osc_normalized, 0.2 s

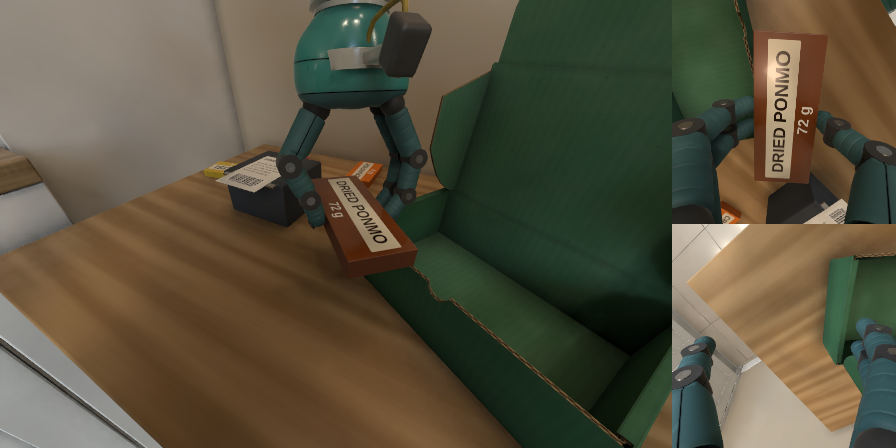R 351 -111 144, 1 4 -100, 23 97 4, 126, tips 0 -75 146, 12 74 147, -12 74 146. L 329 203 114, -9 -15 -98, -89 46 1, 53, tips 0 36 145, 12 -33 147, -12 -33 146. Base. Head 46 35. Camera 169 63 241, 57 59 -57, 72 -70 0

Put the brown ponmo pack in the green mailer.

[0.000, 0.000, 0.000, 0.000, 0.000, 0.000, -1.00, 0.000, 0.000, 0.000, 0.000, 0.000, 0.000, 0.000, 0.000, 0.000, 0.174, -0.241, -0.001, 0.001, -0.003, 0.134, 0.40, 0.000, 0.000, 0.000, 0.000, 0.000, 0.000, 0.000, 0.000, 0.000, 0.000, 0.000, 0.000, 0.000, 0.000]
